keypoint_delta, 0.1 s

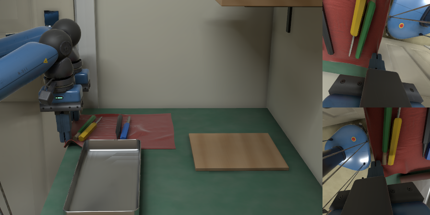R -230 447 1107, 3 100 6, 100 -3 2, 2. L -233 446 1253, 4 100 3, -100 4 -3, 2. Base. Camera 464, 0 32 95, 100 0 0

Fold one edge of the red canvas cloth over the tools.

R496500499505500500496501500 L498500500505501500496501499 B500500500
